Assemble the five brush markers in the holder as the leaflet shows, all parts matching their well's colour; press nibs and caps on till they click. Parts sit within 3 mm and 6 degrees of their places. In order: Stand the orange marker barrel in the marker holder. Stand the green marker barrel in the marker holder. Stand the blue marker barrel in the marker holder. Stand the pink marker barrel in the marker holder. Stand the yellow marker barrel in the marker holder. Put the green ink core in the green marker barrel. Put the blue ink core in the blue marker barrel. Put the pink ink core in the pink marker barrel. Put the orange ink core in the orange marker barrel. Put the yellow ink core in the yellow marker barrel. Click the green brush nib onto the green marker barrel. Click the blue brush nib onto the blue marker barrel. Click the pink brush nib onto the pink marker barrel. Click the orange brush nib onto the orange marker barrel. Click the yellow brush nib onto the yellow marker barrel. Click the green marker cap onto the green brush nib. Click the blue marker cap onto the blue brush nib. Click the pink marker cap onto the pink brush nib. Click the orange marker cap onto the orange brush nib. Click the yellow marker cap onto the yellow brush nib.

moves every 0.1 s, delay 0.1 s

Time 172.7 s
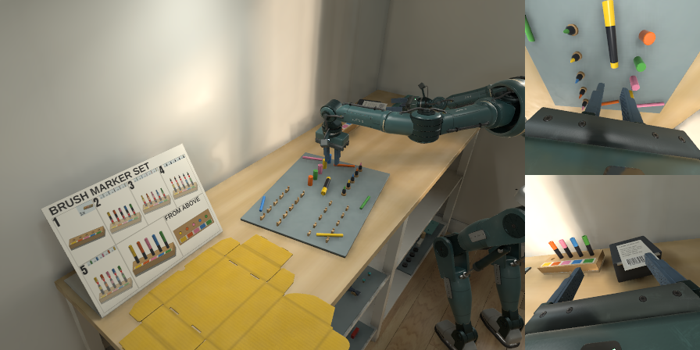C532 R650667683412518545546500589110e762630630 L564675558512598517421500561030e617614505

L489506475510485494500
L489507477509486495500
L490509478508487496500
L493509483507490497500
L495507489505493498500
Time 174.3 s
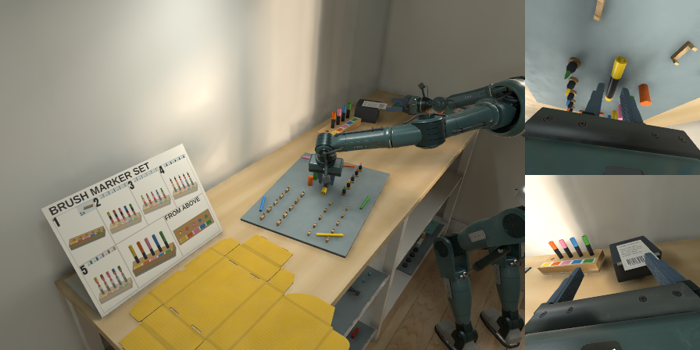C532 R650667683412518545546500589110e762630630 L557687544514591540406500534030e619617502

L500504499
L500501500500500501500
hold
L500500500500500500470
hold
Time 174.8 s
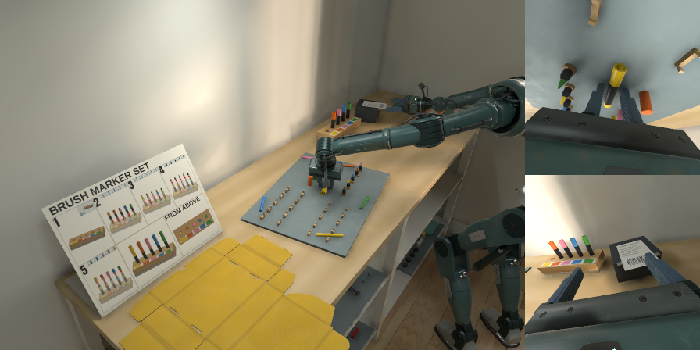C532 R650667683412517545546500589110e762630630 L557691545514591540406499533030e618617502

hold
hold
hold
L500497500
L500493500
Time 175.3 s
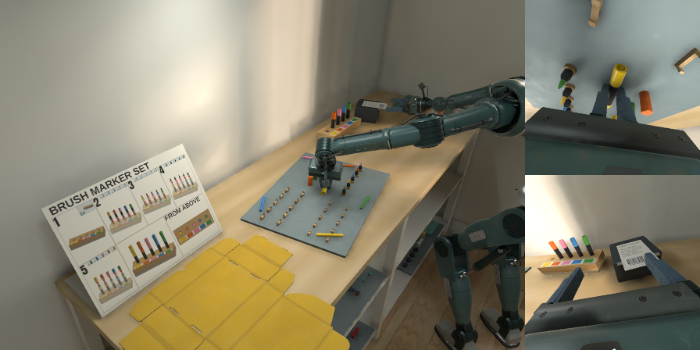C532 R650667683412518545546500589110e762630630 L557691544514591540406500533016e618617503

L500486500
L500480500
L500479500
L501482500
L500490499
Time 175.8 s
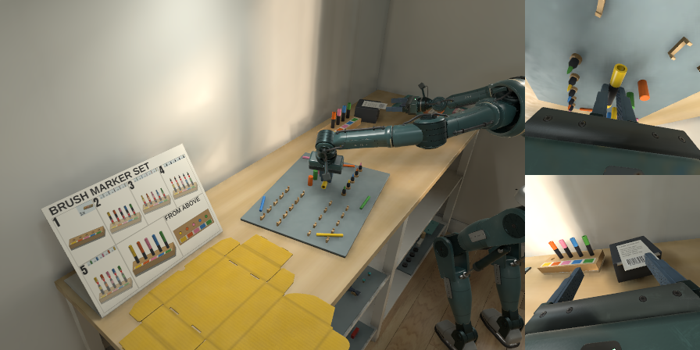C532 R650667683412517545546500589110e762630630 L557683545514591540406500534016e619616500

L500496500
hold
hold
L501497503499502501500
L502494508497505502500
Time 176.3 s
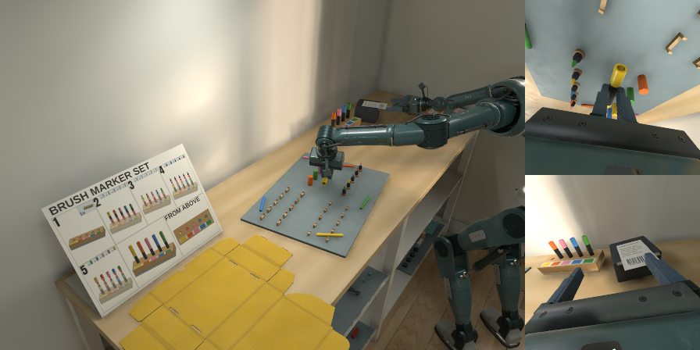C532 R650667683412518545546500589110e762630630 L557681544514591540406500534016e620616499

L503492514494509503500
L504491518491512504500
L505492521490514505500
L505492523490516505500
L504493523490516506500
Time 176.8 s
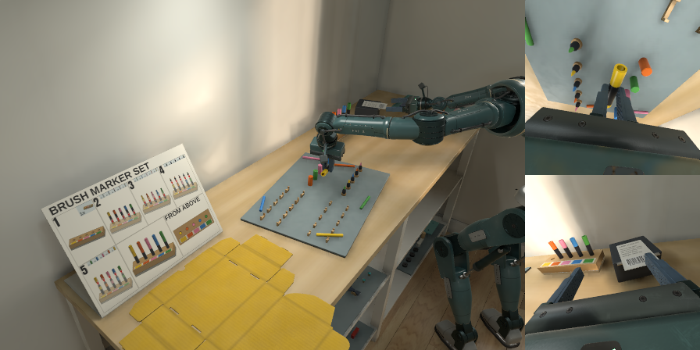C532 R650667683412517545546500589110e762630630 L559677552514595526413499549016e618614503

L504494524490516507500
L504495524491516508500
L504495524492516508500
L503495523492516509500
L503495524492516509500
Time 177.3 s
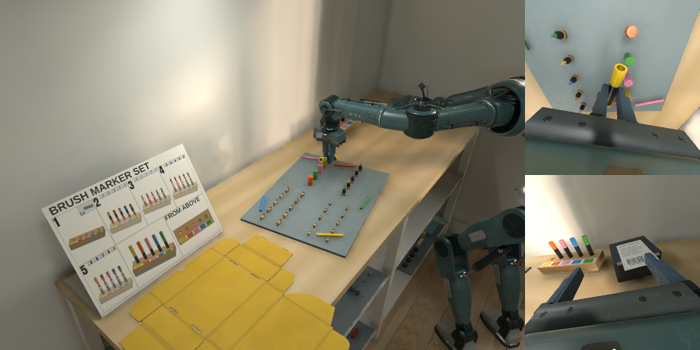C532 R650667683412518545546500589110e762630630 L562674564506600506432499573016e615613511

L503495525493515509500
L503496525494515510500
L502496525495516511500
L502495526495516511500
L502495526496516511500
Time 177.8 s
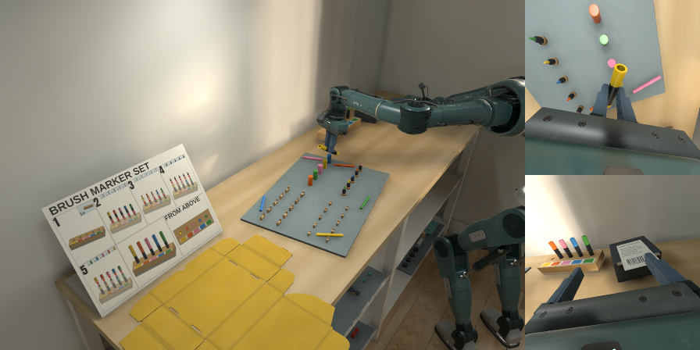C532 R650667683412518545546500589110e762630630 L563671577487599495456499590016e613613518

L502496526496516511500
L502496526497516511500
L503496527498516511500
L503496528498516512500
L502496528499516512500
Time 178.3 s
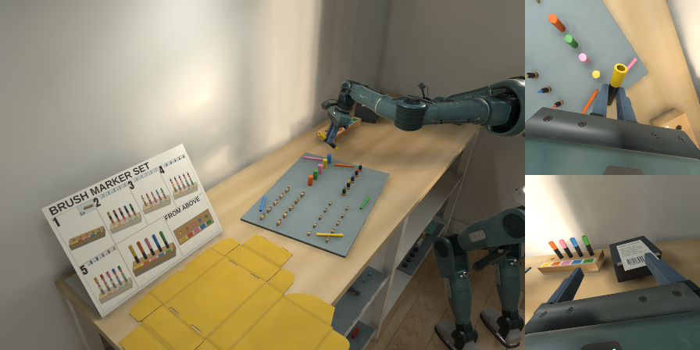C532 R650667683412518545546500589110e762630630 L565669591466594495484499599016e612613524

Re500499500 L502496528500516512500e499497508
L503495528500515512500
L503495529501516512500
L503497528502516511500
L503497528503516511500
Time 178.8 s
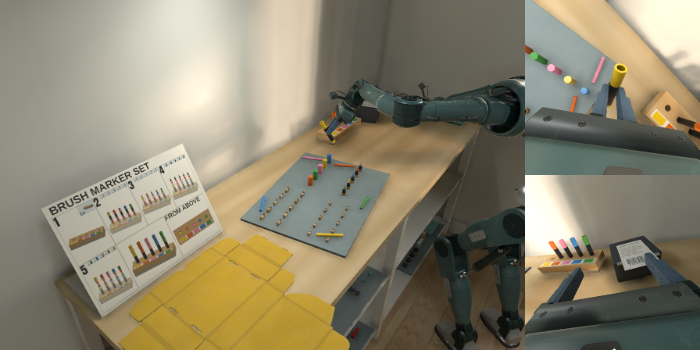C532 R650667683412518545546500589110e762630630 L566667607446584508513499599016e612613529

L504496529503516511500
L505496530504516512500
L504496530505516511500
L505497530505516511500
L505498530505516511500
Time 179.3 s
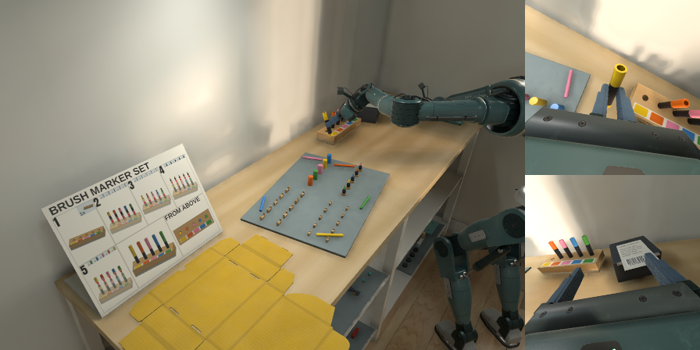C532 R650667683412518545546500589110e762630630 L568665622436570530542499591016e612614531

L506498530506516510500
L505498529507516509500
L505499530508516509500
L506502529508516509500
L506506525507513508500
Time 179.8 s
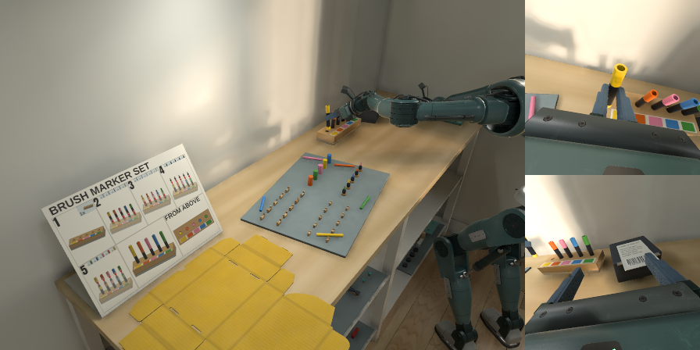C532 R650667683412518545546500589110e762630630 L571664638437554556566499575016e612615534

L505511520506511506500
L504512512504507503500
L502510506502504501500
hold
L500501500
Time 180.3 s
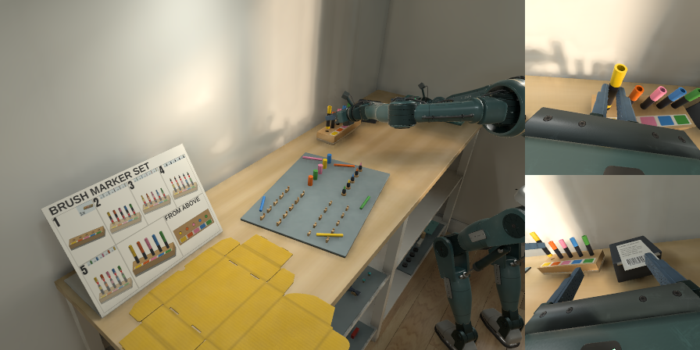C532 R650667683412518545546500589110e762630630 L574669647444543571578499563016e612619538

hold
L500500500
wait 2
L500503500
L500507499
L500507499
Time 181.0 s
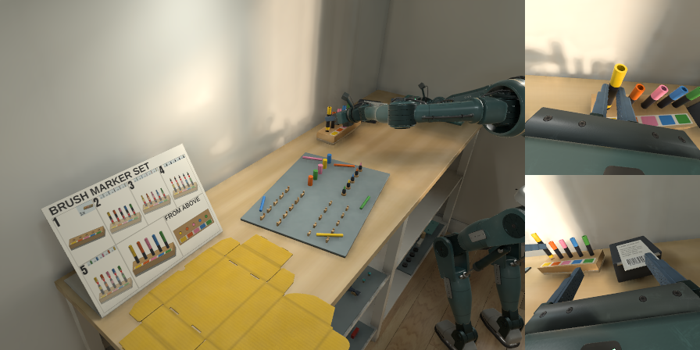C532 R650667683412517545546500589110e762630630 L574670647444542571578499562016e612619538

L500506500
L500506501
L500506500
hold
L500501500
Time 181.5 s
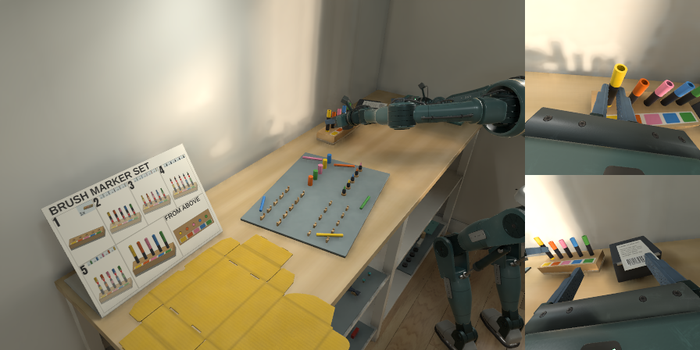C532 R650667683412518545546500589110e762630630 L574673647444543571578499562016e612620539

hold
hold
L500511500
L500520500e501505508
L499518500e501504507
L499507500500500500514e500501505
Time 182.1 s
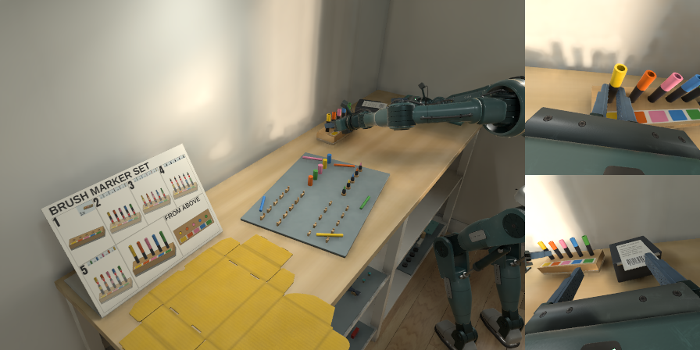C532 R650667683412518545546500589110e762630630 L573679647444543571578499562016e612621540

L500502500
hold
L500500500
hold
hold
L503498496
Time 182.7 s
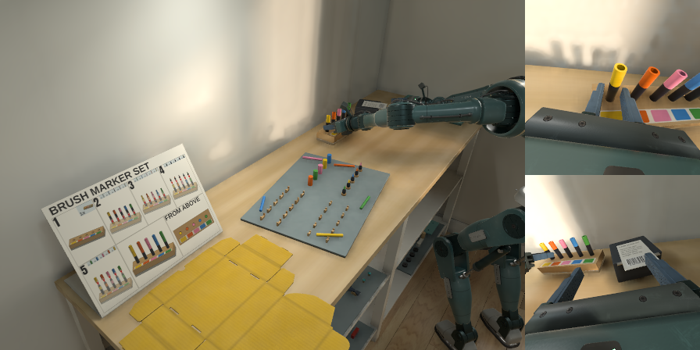C532 R650667683412517545546500589110e762630630 L573680647444543571578499562030e612621541

L506495491500499500492
L510490483499498500500
L511487476498496498500
L509487468496492496500
L506489463494489494500
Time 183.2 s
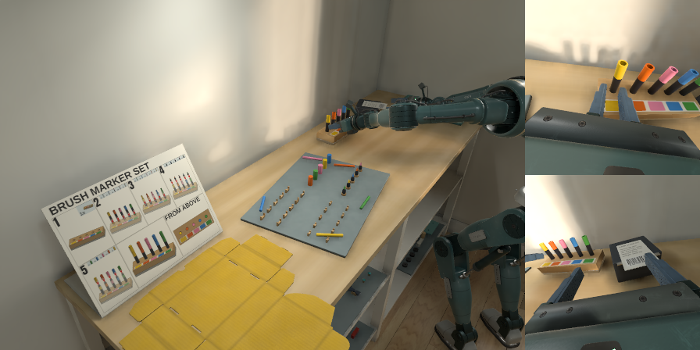C532 R650667683412517545546500589110e762630630 L577675638441545567575499566022e612619534

L503493461493487492500
L501496461492486491500
L500498462492485490500
L500499461492485490500
L500500461493485490500
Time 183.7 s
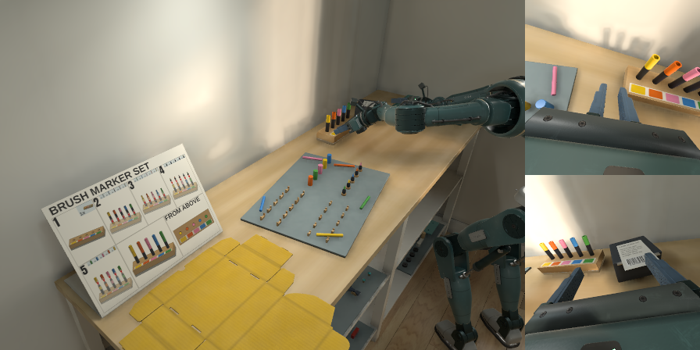C532 R650667683412517545546500589110e762630630 L579672618436562545557499582022e612616522

L501500462494485490500
L501500463495485489500
L501501463495485489500
L501501462496485489500
L501501463496485488500
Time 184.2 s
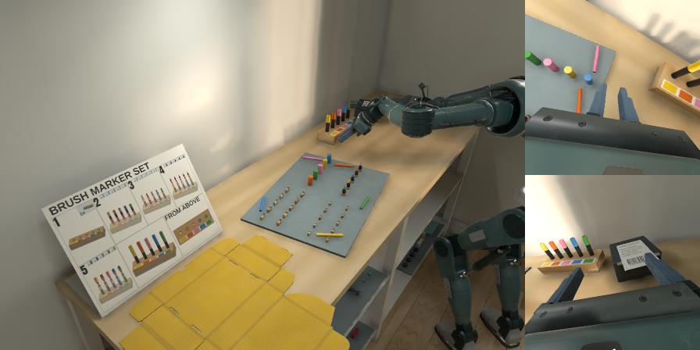C532 R650667683412517545546500589110e762630630 L579672600439576523535499594022e614614513

L501501464497485488500
L501502464498485488500
L502501464498485488500
L502501464499485488500
L502501465499485488500e507501482
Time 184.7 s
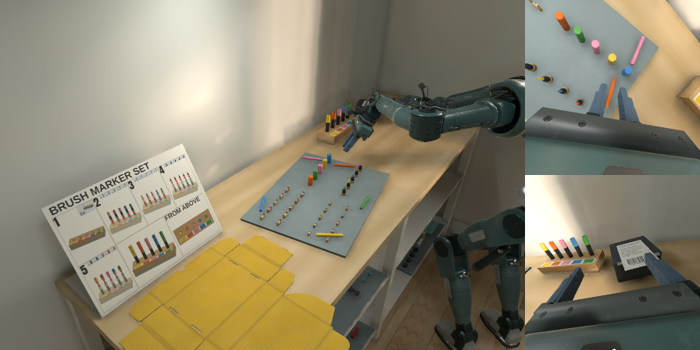C532 R650667683412517545545500589110e762630630 L580673579456590503506500600022e617613504

L502502465500485488500e508502482
L503502465501485488500e509502481
L503502465501485489500e510501481
L503502466502486489500e512502483
L503502467503486488500e512502481
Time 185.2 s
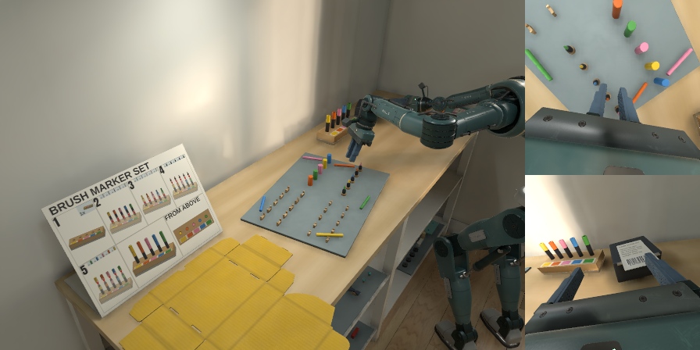C532 R650667683412517545546500589110e762630630 L581673562474596495481500598022e622613494

L502502467504485488500e512502482
L502503467504485489500e512503484
L502503468504485490500
L503503468505486490500
L502503468506486490500
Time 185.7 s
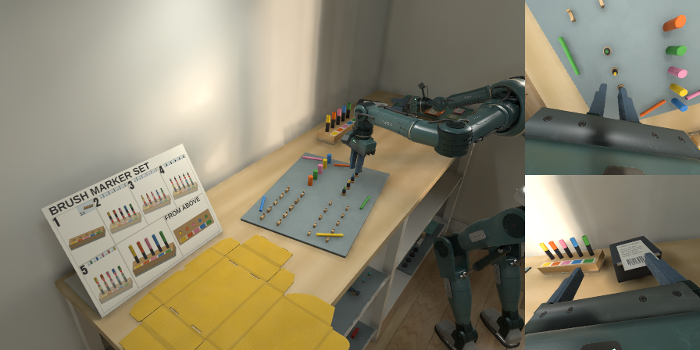C532 R650667683412517545545500589110e762630630 L582675543497600499453500588022e629614485

L502502469506485490500
L502503469507485490500
L501504469507485491500e514508487
L501505469508485491500e514511488
L501506470508486492500
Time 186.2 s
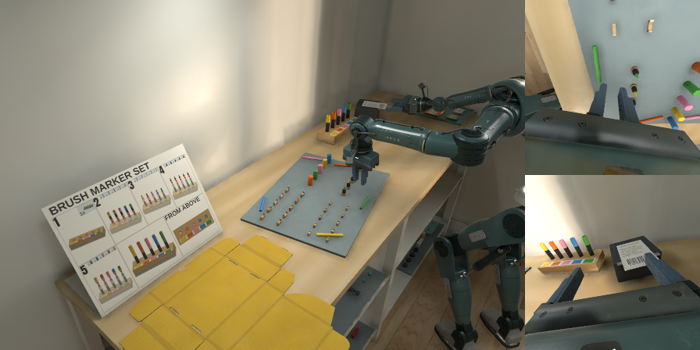C532 R650667683412517545545500589110e762630630 L583676526513598513431500572022e637617477

L501507471508487493500
L500509474508488493500
L500509480506490495500
L500508488504493497500
L500504494
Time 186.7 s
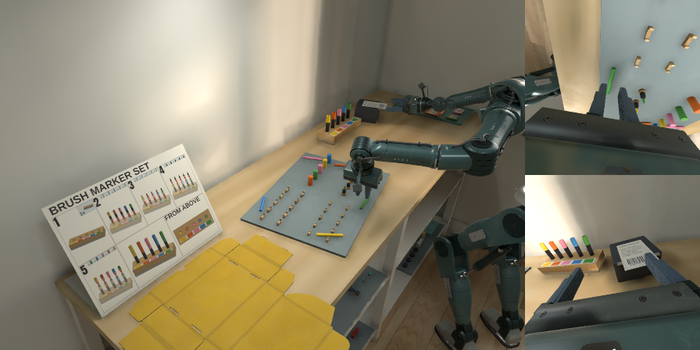C532 R650667683412518545546500589110e762630630 L583681513520593530417500556022e642621472

L500501498
L500500500
hold
hold
L500507500
L500514500
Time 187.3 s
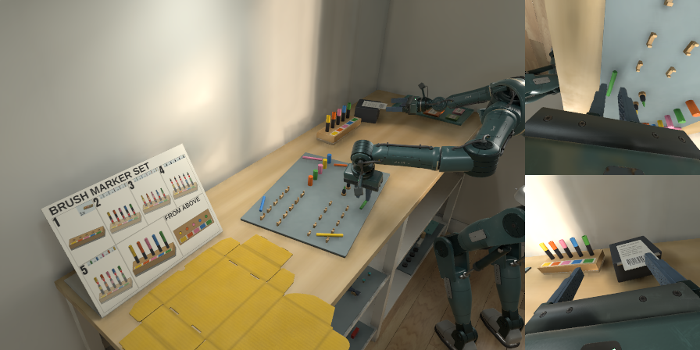C532 R650667683412518545546500589110e762630630 L583681512520593531416500554022e643622472

L499521500501500500500
L499523500
L500518500
L500510500
L500504500
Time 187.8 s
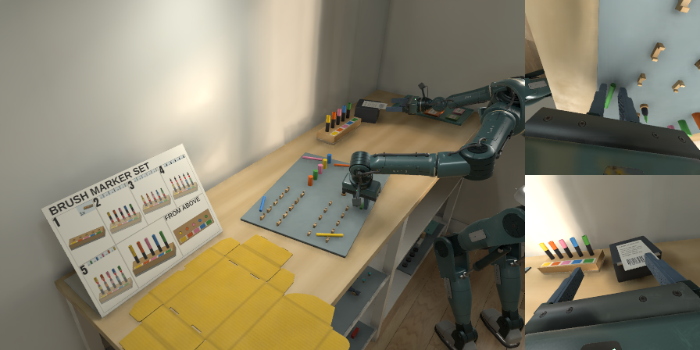C532 R650667683412518545546500589110e762630630 L583691512521593532416500555022e642625473

hold
hold
L500500500500501500478
hold
L500500500500500500500
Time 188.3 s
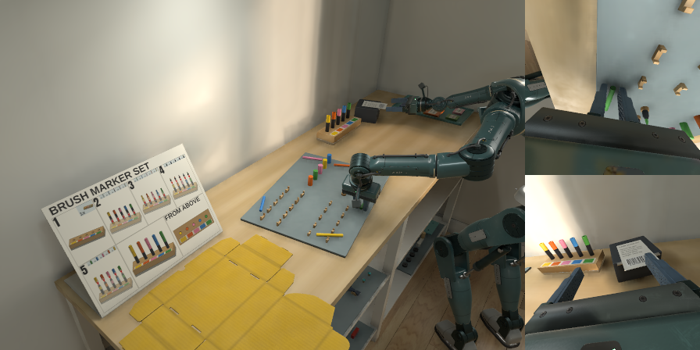C532 R650667683412517545546500589110e762630630 L583692512521593531417500555016e642626473

hold
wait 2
L500499500
L500497500
L500493500
L500486500
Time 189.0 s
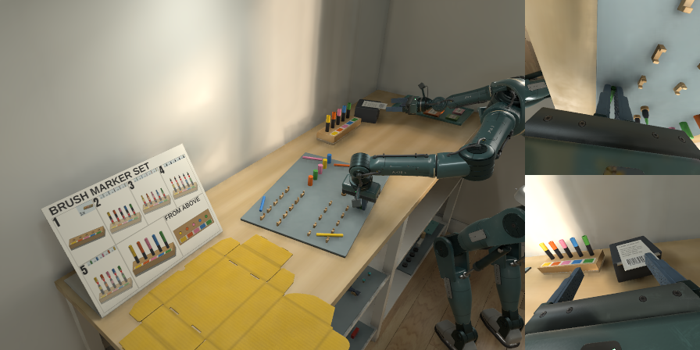C532 R650667683412518545546500589110e762630630 L583691512520593531416500555009e642625473

L500480500
L500479500
L500482500
L500489500
hold
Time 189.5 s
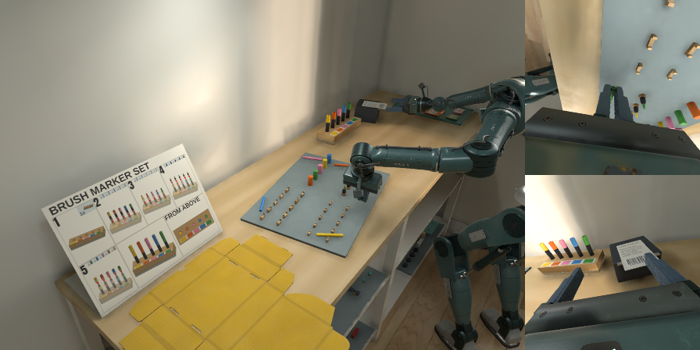C532 R650667683412517545546500589110e762630630 L583682512520593531416500555009e643622472

hold
hold
L501496506498502501500
L502492514497505502500
L504487525494509505500
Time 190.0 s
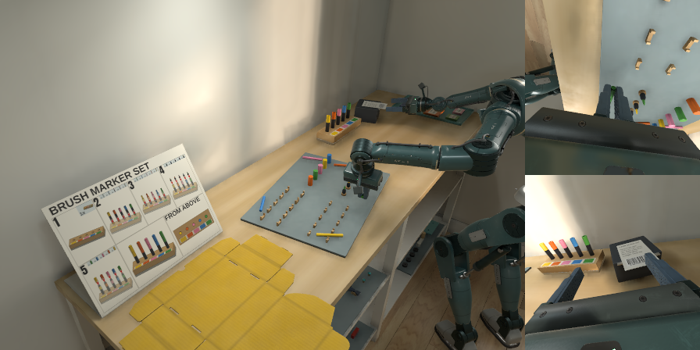C532 R650667683412518545546500589110e762630630 L583680514520593530418500557009e643621472

L505485534492511506500
L505484540491513507500e487492510
L505485543492515508500
L505487544492515509500
L505487544492515510500
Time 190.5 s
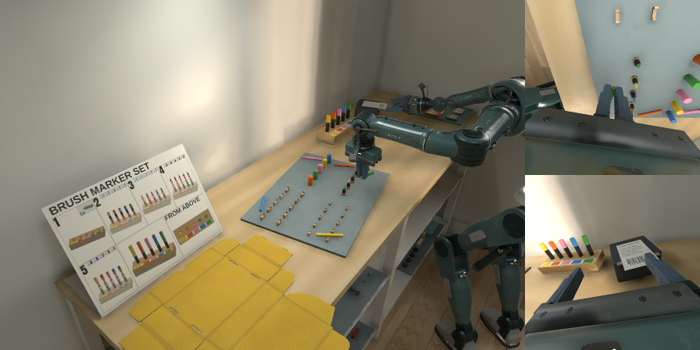C532 R650667683412518545546500589110e762630630 L586673533513598512433500574009e637617476

L504487545493515510500
L504487545493515510500
L504488545493515511500e478498528
L504488545494515512500e479500530
L504487546496515512500e480500532
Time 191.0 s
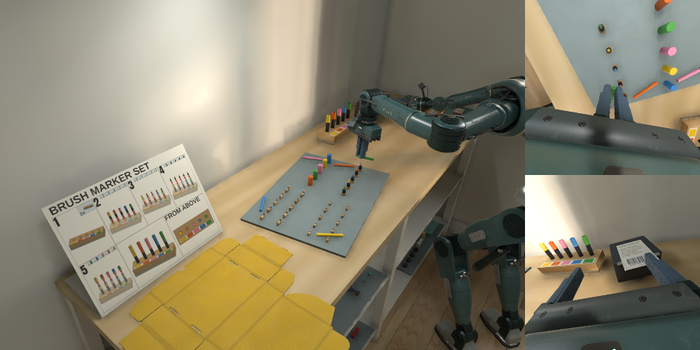C532 R650667683412518545546500589110e762630630 L588666557494600497456500590009e626613489

L504488546496515512500
L504488547496514512500
L504489547497515512500
L504488547498515512500
L504488547498515512500
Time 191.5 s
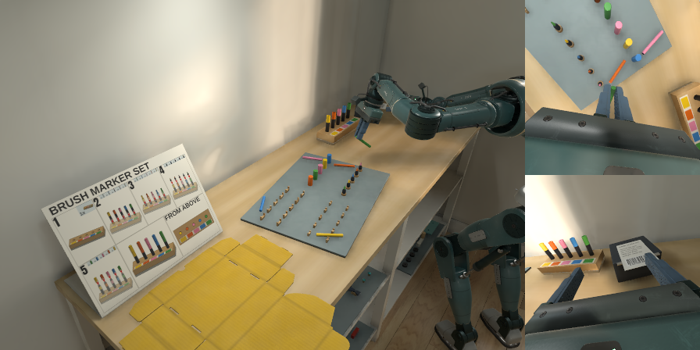C532 R650667683412518545546500589110e762630630 L591660582471596495482499598009e616612508

L504488548499515513500
L504489549500515513500
L504489548501515513500
L504488549501515513500
L504488549502515513500e499498535
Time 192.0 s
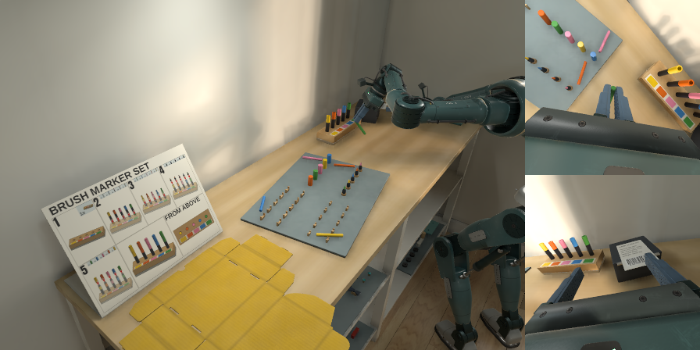C532 R650667683412518545546500589110e762630630 L593653607450586505509499600009e612613528

L505489549503515512500e500497533
L505489549504515512500e501498530
L506489550504515512500e503500529
L506489550505515512500e504500528
L506489550505515512500e506499525
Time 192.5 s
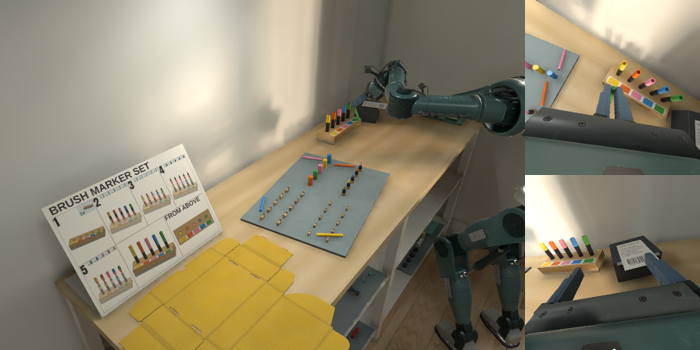C532 R650667683412518545546500589110e762630630 L596647634436572525536499593009e612612545

L506489550506515512500
L507489550507515511500
L507491550507516511500
L507492550508516510500
L508493550509515510500
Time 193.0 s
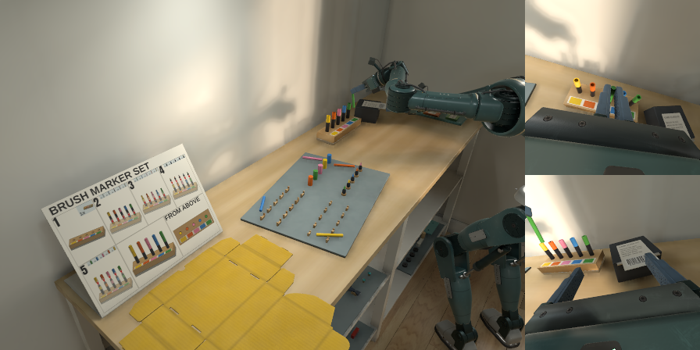C532 R650667683412518545546500589110e762630630 L600642660433554551560500580009e616613559

L508495549509515509500
L507501542508513508500
L505506533506510506500
L503510520504507504500
L501509509
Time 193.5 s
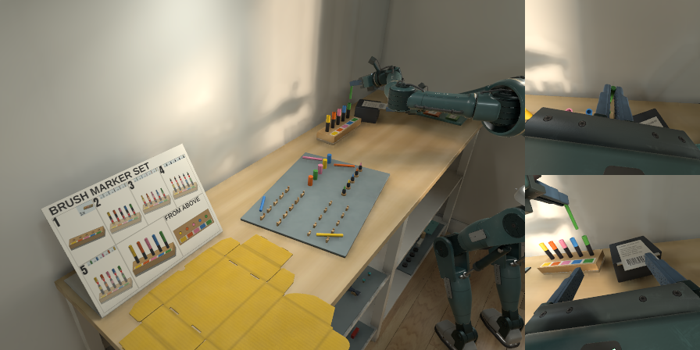C532 R650667683412518545546500589110e762630630 L604642682441537571577500564009e620616569

L500506502501501500500
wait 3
L500500500
hold
hold
L500506499
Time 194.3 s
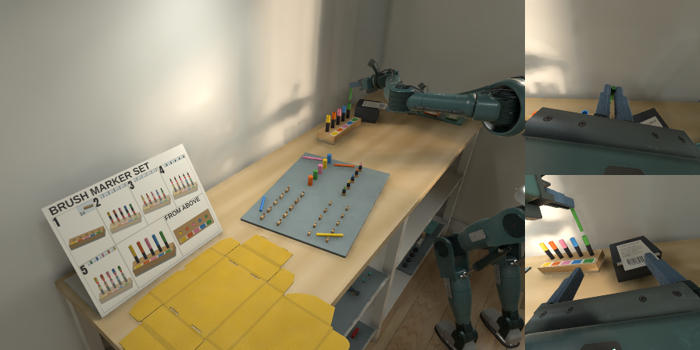C532 R650667683412518545546500589110e762630630 L604644684442536573578499563009e621618570

L500511499
L500511499
L500508500
L501506500
L500506500
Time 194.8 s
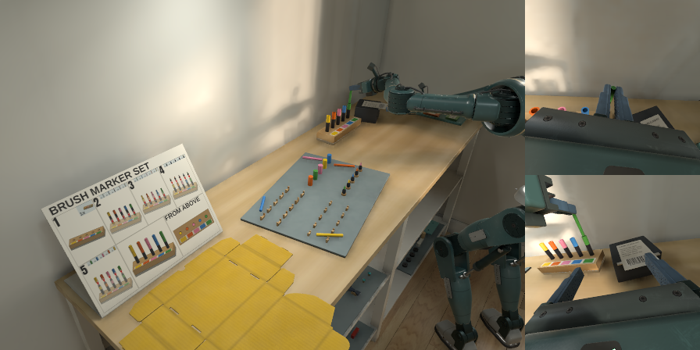C532 R650667683412518545546500589110e762630630 L604648683442536573578499563009e621620570

L500504500
hold
hold
L500509500499500500500e501499503
L500518501
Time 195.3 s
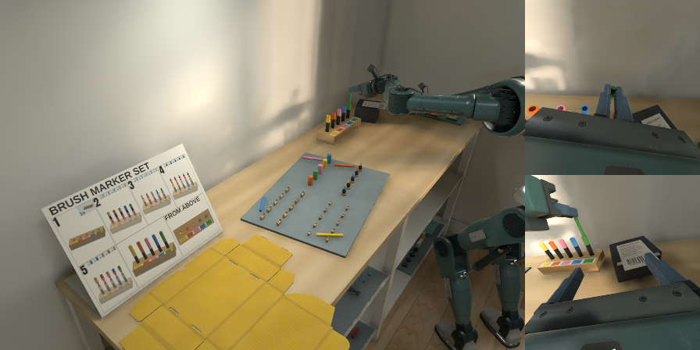C532 R650667683412518545546500589110e762630630 L604649683442536573578499563009e621620570

L500521501499500500500
L500521500
L500521500
L501520500
L501513500
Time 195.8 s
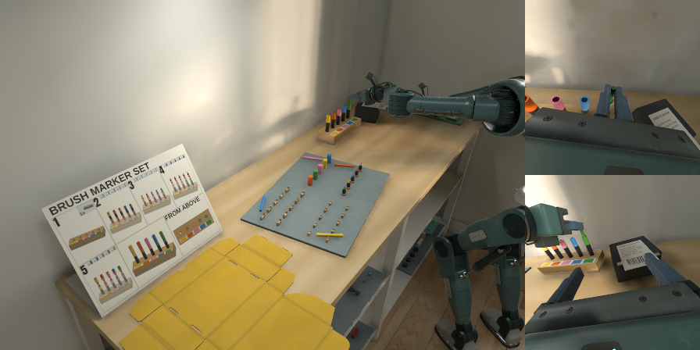C532 R650667683412518545546500589110e762630630 L604660684442537572578500563009e622623571

L500506500500500500515
L500502500500500500513
hold
hold
hold
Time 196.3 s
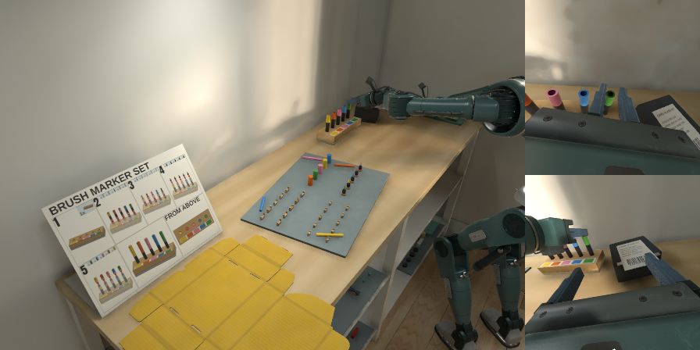C532 R650667683412518545546500589110e762630630 L604663684442537572578500563022e623625572

hold
hold
R500494500 L501494498
R500488500 L503488496
R500478501 L504478495
R500472501 L504471495
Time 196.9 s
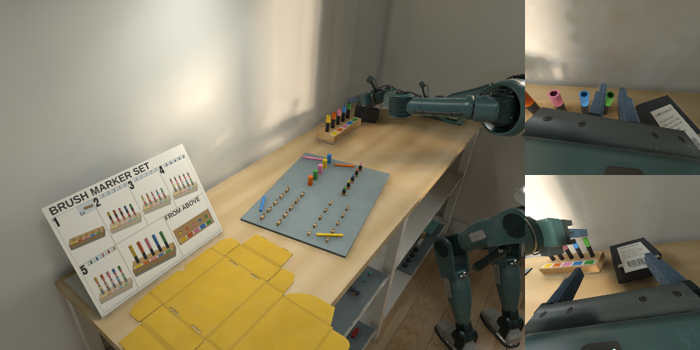C532 R650666683412517545546501589110e763628631 L605662683442537572578500563022e622624571

R500467501 L502471497
R500469500 L500478498
R500476500 L500489500
R500484500
R500493500
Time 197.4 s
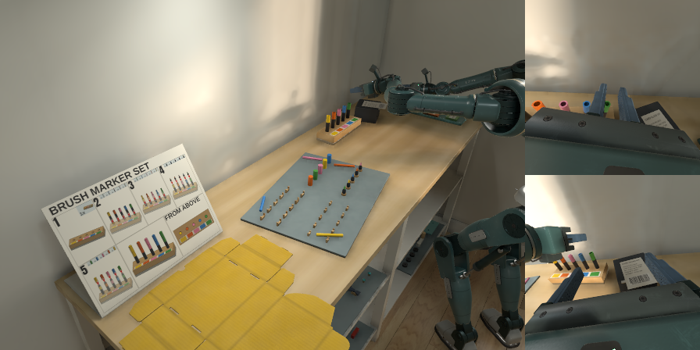C532 R650650684412517545545500589110e764614633 L606649681442537572578500563022e620620569

L500500500
R500500500
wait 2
B499501500
B496505500
B493509500
B490513500
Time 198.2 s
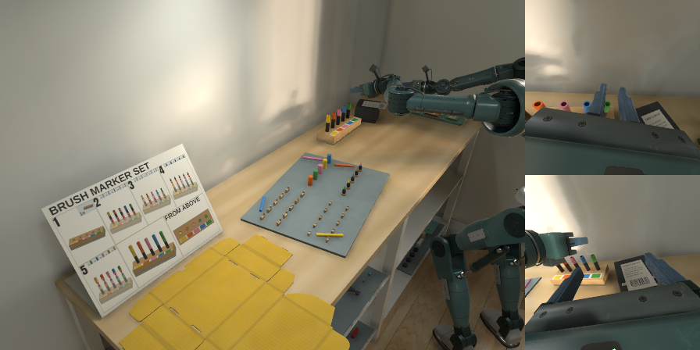C532 R650648683412517545545500589110e764612633 L606649681442537572578500563022e620620568

B487517500
B485520500
B483523500
B480526500
B478529500
